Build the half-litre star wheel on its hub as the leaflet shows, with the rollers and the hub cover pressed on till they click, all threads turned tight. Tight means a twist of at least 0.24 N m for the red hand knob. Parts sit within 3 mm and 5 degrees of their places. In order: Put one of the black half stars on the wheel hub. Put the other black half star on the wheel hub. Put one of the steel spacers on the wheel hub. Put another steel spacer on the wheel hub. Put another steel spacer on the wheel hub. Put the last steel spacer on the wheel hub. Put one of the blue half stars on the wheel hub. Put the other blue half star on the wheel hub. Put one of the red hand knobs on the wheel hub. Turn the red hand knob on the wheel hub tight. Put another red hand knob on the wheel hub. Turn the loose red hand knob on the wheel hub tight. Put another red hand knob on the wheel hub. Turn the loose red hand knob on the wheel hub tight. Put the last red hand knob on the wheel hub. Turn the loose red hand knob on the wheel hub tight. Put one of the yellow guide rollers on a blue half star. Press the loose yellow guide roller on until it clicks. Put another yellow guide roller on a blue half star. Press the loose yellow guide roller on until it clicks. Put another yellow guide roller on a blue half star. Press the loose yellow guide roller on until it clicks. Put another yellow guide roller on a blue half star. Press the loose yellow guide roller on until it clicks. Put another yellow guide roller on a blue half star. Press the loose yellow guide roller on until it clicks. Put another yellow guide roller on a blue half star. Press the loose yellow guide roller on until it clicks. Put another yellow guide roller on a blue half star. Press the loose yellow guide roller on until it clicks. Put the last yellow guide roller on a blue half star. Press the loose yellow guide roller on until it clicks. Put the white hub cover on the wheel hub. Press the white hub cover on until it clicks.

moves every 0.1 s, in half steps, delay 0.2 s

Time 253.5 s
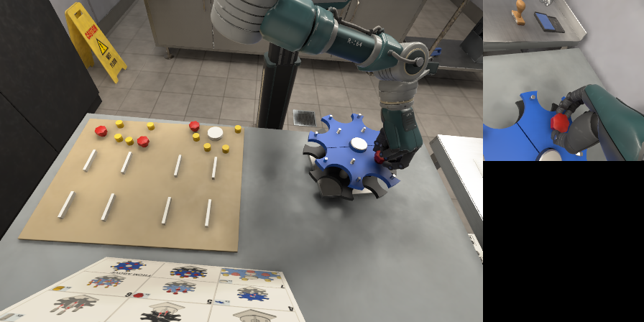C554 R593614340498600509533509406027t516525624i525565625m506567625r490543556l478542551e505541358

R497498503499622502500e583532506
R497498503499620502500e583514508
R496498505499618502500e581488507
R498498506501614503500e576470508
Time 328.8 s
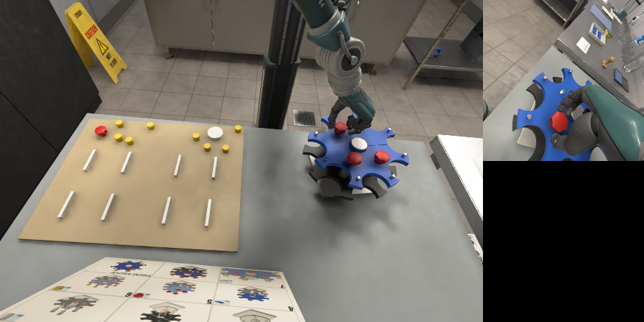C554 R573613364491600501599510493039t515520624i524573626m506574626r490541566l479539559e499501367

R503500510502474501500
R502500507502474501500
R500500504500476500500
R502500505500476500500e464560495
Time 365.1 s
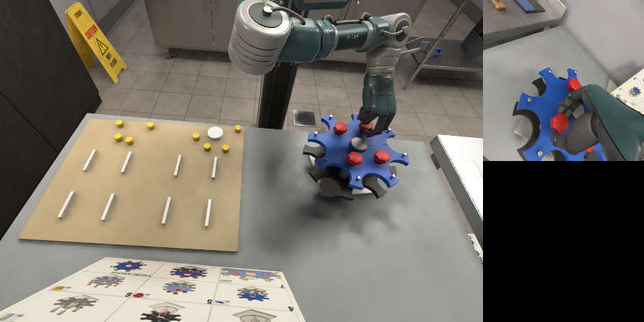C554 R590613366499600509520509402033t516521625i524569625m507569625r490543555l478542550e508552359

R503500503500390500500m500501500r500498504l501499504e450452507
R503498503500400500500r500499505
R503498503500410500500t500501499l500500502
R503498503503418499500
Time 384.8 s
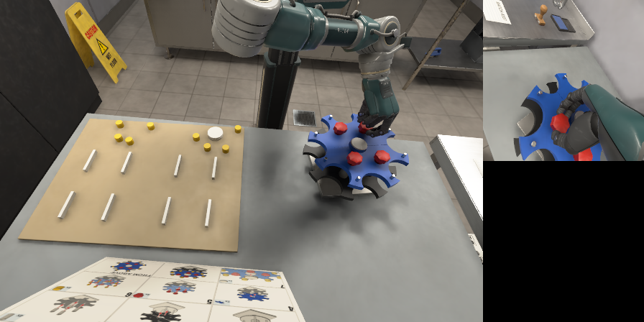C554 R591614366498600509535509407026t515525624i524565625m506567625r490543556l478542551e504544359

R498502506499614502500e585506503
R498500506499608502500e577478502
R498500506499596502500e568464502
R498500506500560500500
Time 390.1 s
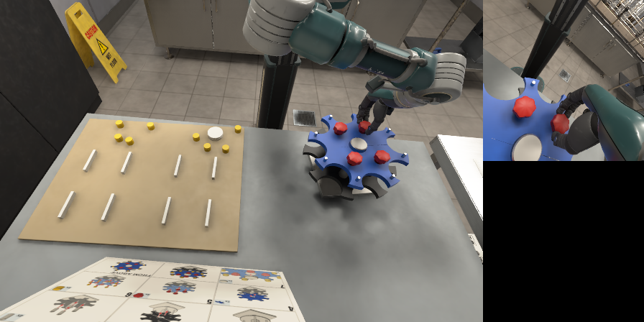C554 R590614367499600491504509600027t515524624i524566625m506567625r490540565l479539559e517542358

R503500503498578499500t504533488i498483495m500484494r500500497
R506500502498600499500r500500497l500500498e429484505
R504500500500612500500t505535486i497483494m500483493r500500497l500500498
R504500500500610500500t506541481i496480492m499480491r500500497l500501498e442458506
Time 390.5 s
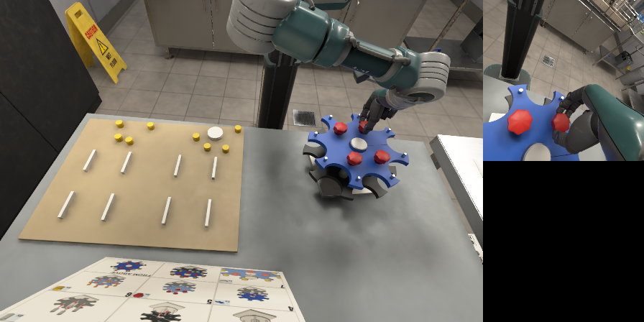C554 R590614367496600492544509589026t514526624i525566625m506567625r490540561l479539556e510541358

R503500499498594499500t507545478i495477491m498478490l500501498e466440506
R503500499498578499500r500501498l500501498
R503502497498568499500e500438504
R501502496500564500500r499501498l500501499e507446505
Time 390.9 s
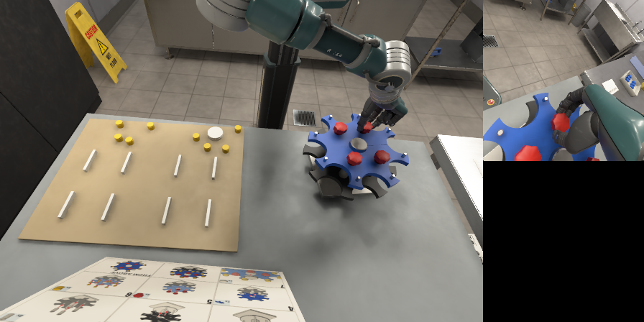C554 R590614367491600497592509539025t514526624i523566625m506567625r491540558l479540553e499533359

R501502498499564502500e495488502
R501502498499564502500e474544501
R501502498500564500500t504545477m501480491r500502499l500501499e470576501
R501502498498574499500
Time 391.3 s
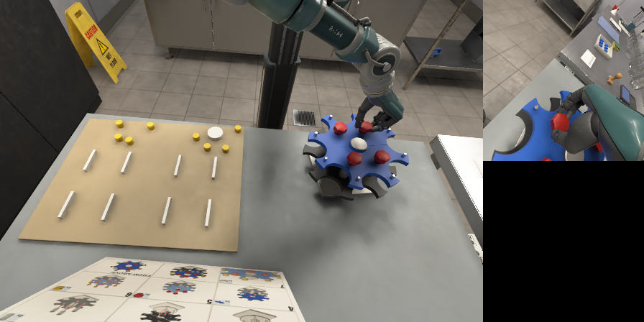C554 R591614367491600501599509494025t517526624i522567625m504565624r490541557l478541552e499524360

R501502498497588501500
R501502498499600502500t503544478
R501500498500610500500
R501500498500616500500
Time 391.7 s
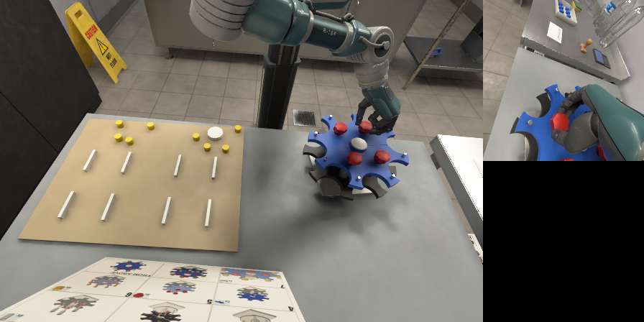C554 R590614366493600506582509443025t516526624i522567625m506566625r490543556l478542551e496538360

R498500499499618502500
R498500499499618502500e585548501
R497500501499618502500e589528502
R495500502499616502500e588488500
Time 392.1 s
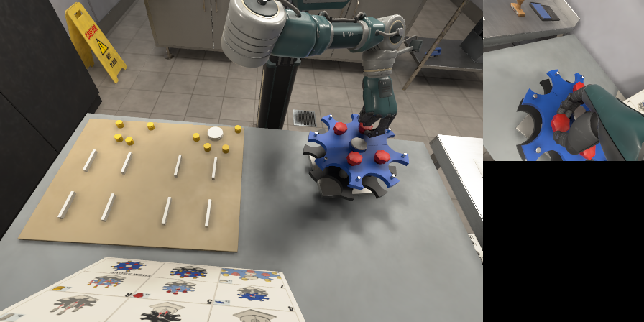C554 R591614366500600509515509402025t512526624i523565625m507567625r490543556l478542551e508549359

R492500503501610503500t514545479i498480492m498477490e582452497
R492498505501590503500t518544479m497476489e560456500
R493496506501552503500t522543479m497476489e530478501
Rt524543479m498475488e513490501
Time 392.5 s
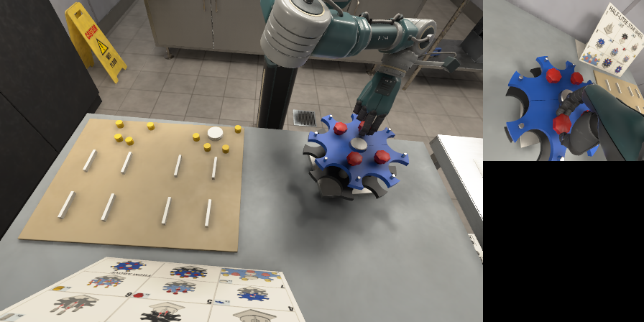C554 R591614366507600506442509419022t501528622i525562624m508568625r490543556l478542551e525548359

hold
Rt525543478
Rt516528491i496489496m497484494
R497498503502498501500t502505499i499498499m498497499
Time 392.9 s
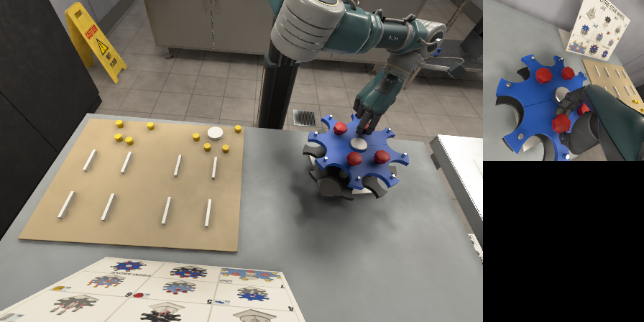C554 R591614366507600505431508428021t502528622i527562624m509568625r490543556l478542551e530545359

R497498503502490501500t499499500i499501500m499501500
R496498505504474501500t500499500m500502500
R497498503504454501500t500499500i500502500m500502500
R499500502502432501500t500499500i500502500m500503500
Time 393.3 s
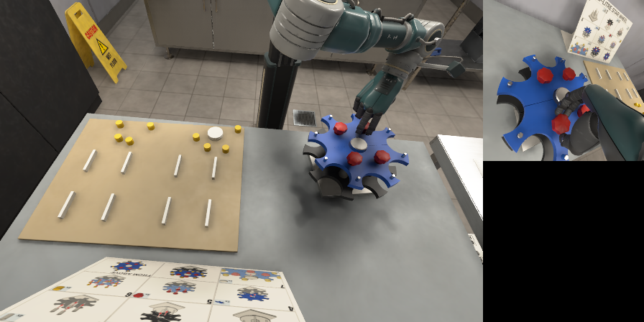C554 R590614366507600505435508425025t501526623i527563624m507569626r490543556l478542551e529545359

R499500502502420501500t504493500i499507500m499507500r500498502l500499502e455466494
R501500503501418503500t510493501i499510500m499505500r500499504l500499503
R502498501499434502500t510495502i497507501m499502500r500497505l501498506
R503500503500464500500t508499502m500498500r500499506l501499503
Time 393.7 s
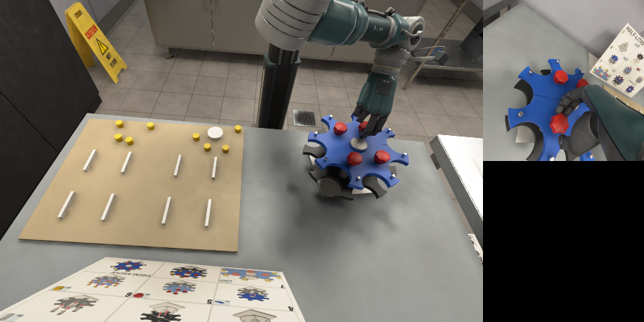C554 R590614366503600509477509403035t503522623i527569625m507575626r490542557l478541552e523540358

R503500503500488500500t505501501r500500504
Rr500501503l500500502
Rr500500502
Rr500500502
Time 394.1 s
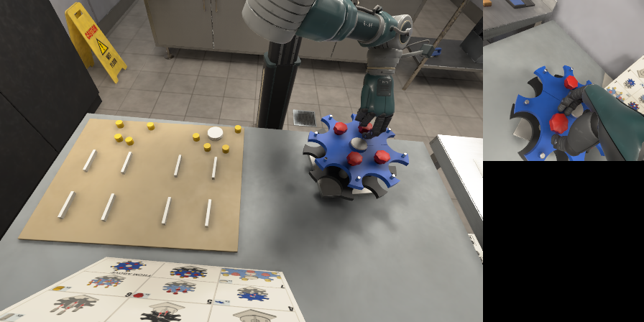C554 R590614366500600509501509400040t514519625i524574626m507574626r490541563l478540556e518537358

Rt501503500i500497500m500498500l501499502
Rt501506500i500494500m500494500r500500501
R505498504i500494500
Rt500501500i500494500m500494500l500500501
R503498503500502500500i500494500m500494500
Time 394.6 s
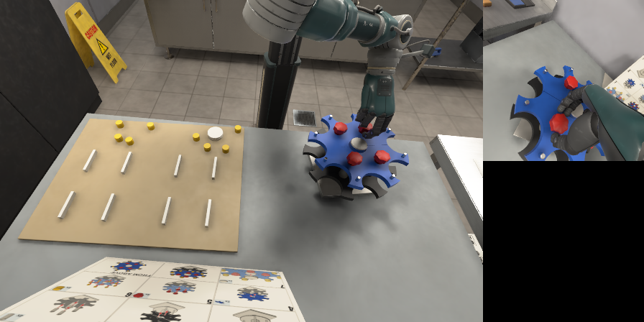C554 R590614366500600509500509400035t515522625i524571626m507571626r490541566l479539559e518537358

Rt501505499i499497499m500497499
Rt502525493i498490497m499490496r500500498l500500498
Rt505541483i497482493m499483491r500500497
Rt506547477i497477491m499478489l501500497
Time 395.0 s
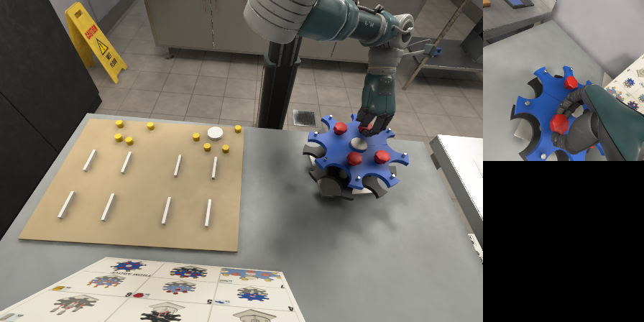C554 R590614366500600509500509400029t515522625i524566626m507567626r490540566l479539560e518537358

R502500501500502500500t506545478r500500497l501501497
Rt506545478i496476491m499478489r500500497
Ri496477491r500500497l500500498
R504500501500502500500r500500497l500500498e503492499
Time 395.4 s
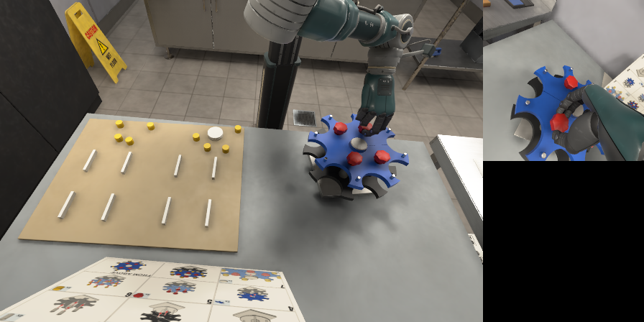C554 R590614366500600509499509400025t515526624i525565625m507566625r490540563l479539556e518537358

R503500503500516500500
R503500503500532500500t506546477r500501497l500501498
R501500503501554498500
R499500502501574498500e535534505
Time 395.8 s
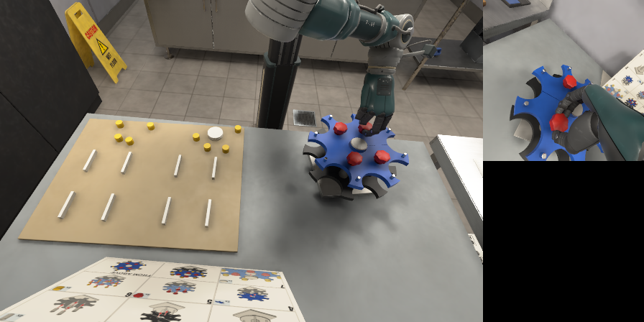C554 R590614366501600508494508401025t514525624i526564625m509566625r490540559l479540554e520536358

R499500504502582501500t513546477i494480492m495476488r499501499l500501499
R496500505502578501500e536530507
R493500506502554501500t522544477m495473487l500501499
Rt524544478i494481492r500501499
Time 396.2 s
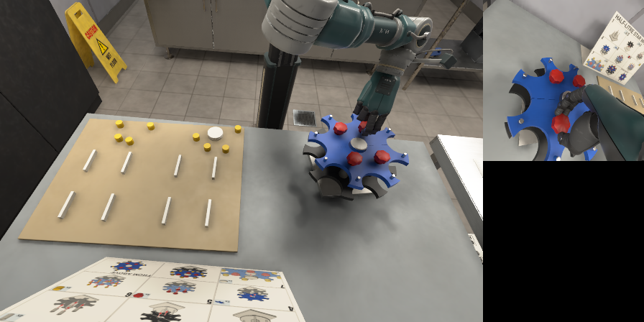C554 R591614366505600507450509414022t503528623i527561625m510568625r490541557l478541552e527543358

Rt525544477i494480491m498475488
hold
Rt521540482i495482493m500479491
Rt510517496i497491497m504492497
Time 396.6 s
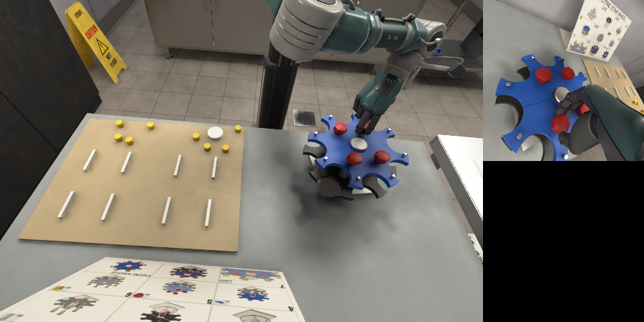C554 R590614366506600506432509427021t504528623i526563625m502565625r490543556l478542551e529545359

R497498501t499499500i500499500m505502501
Rt498498500i499500500m503503500
R502496501500502500500t498499499i500500499m501504500
R501486503t500499500i500501500m501504500e501482498
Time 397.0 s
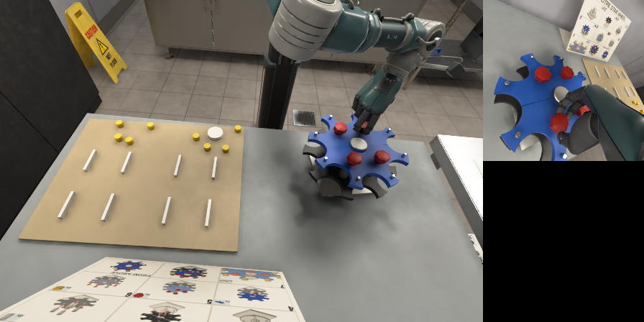C554 R590614366506600506432509427023t505527623i527565625m504565625r490543556l478542551e529545359

R501470503t501496500i500503500m500505500r500500501e505458498
R499442504500498500500t506491501i499510500m500510500r500499502l500500503e497452497
R496418505500492500500t508492501i498509500m500508500r500498506l501498505e484456496
R481420504500480500500t508496501m501504500r500499504l501497504
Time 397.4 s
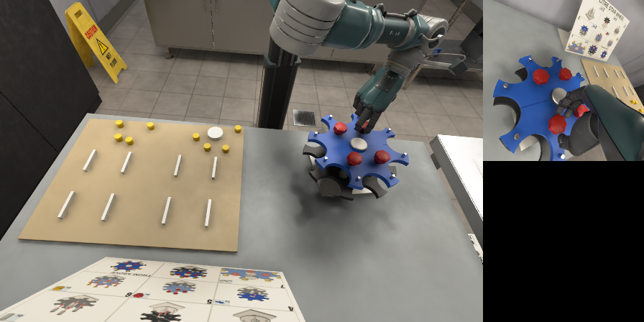C554 R590611366506600506431509428030t504524623i527567625m506570625r490543556l478542551e529541359

R467436502499464502500t506499500i498502500m501499500l501498504
R447466503499442502500t504500500r500500502l500499504
R432486504499424502500m500499500l500500503
R421508506499414502500r500500502e360478513
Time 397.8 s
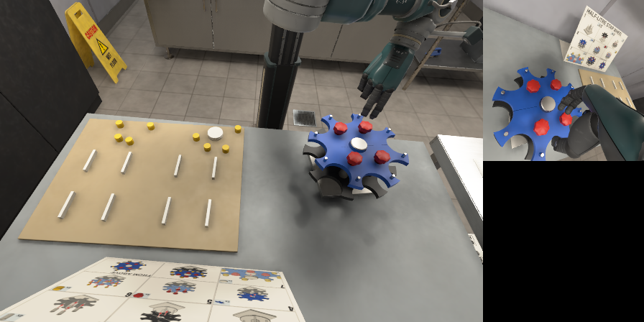C554 R586596366506600507442509419044t513517624i524576625m506577625r490541561l479539556e523532358

R418518507497412501500r500500502e346486527
R420526508497410501500t500501500r500500502e335498544
R421530506497410501500r500500502e331506566
R421536506499410502500e327510588
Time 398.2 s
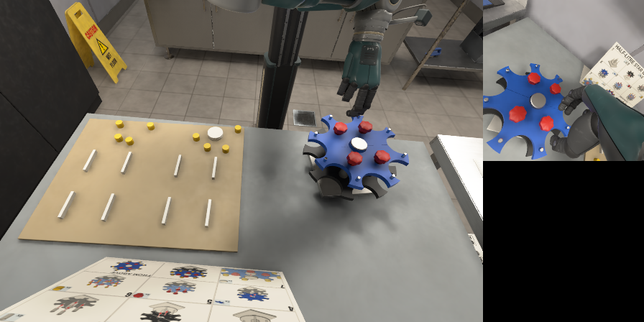C554 R571596367501600507496507400044t515517624i524576625m506576625r490541564l478539559e496527360

R420538508500410500500r500499501e338514609
R427536506500416500500e368508608
R434532505498426499500e403502598
R443530504498432499500e431492579
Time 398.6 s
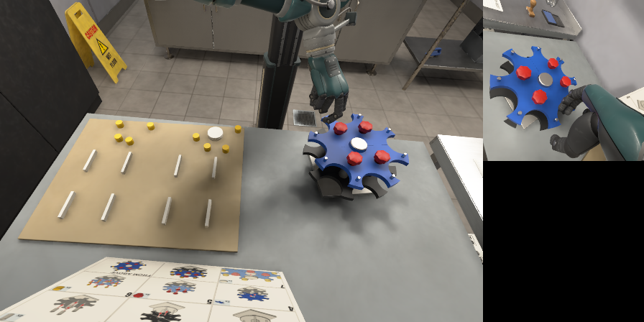C554 R554603368496600506557507418043t515517624i524576625m506576625r490541565l478539559e462528377

R449526504501440498500
R454524504501446498500
R456522502500448500500e472506539
R455524504498448499500e478522534
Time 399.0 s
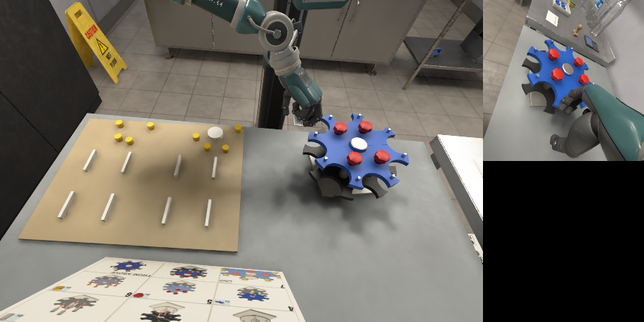C554 R541609369496600503589505455043t515517624i524576625m506576625r490540566l478539559e447527393

R455526506500446500500e477532532
R455524506501446498500e484538526
R453526505501442498500e487534518
R444532506499432497500
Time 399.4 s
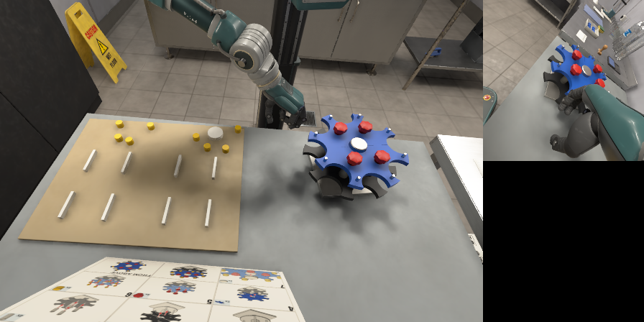C554 R531614369496600501599504489043t515517624i524576625m506576625r490540566l478539559e442531400

R433540508501418498500
R424544507501412498500
R421546506501410498500
R421548506501408498500
